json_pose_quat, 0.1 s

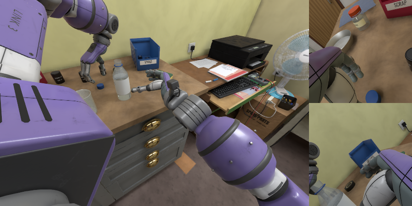R 413 365 103, -33 92 -21, 93 36 11, 93, tips 15 -7 124, 21 101 125, 4 100 126, -12 101 121. L 337 599 63, 0 0 -100, 99 13 0, 53, tips 14 -13 124, 21 -81 125, 4 -81 125, -12 -81 122. Camera 170 60 331, 54 54 -65, 71 -71 0
{"right": {"position": [0.413, 0.365, 0.103], "rotation": [0.492, -0.410, -0.661, -0.391], "gripper": 0.093, "thumb": [0.015, -0.007, 0.124], "index": [0.021, 0.101, 0.125], "middle": [0.004, 0.100, 0.126], "ring": [-0.012, 0.101, 0.121]}, "left": {"position": [0.337, 0.599, 0.063], "rotation": [0.001, 0.658, 0.753, 0.002], "gripper": 0.053, "thumb": [0.014, -0.013, 0.124], "index": [0.021, -0.081, 0.125], "middle": [0.004, -0.081, 0.125], "ring": [-0.012, -0.081, 0.122]}}

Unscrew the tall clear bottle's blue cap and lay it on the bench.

{"right": {"position": [0.420, 0.347, 0.112], "rotation": [0.493, -0.410, -0.661, -0.389], "gripper": 0.092, "ring": [-0.012, 0.100, 0.121]}, "left": {"position": [0.337, 0.599, 0.098], "rotation": [0.000, 0.658, 0.753, 0.001], "gripper": 0.054, "thumb": [0.015, -0.012, 0.124], "ring": [-0.012, -0.082, 0.122]}}
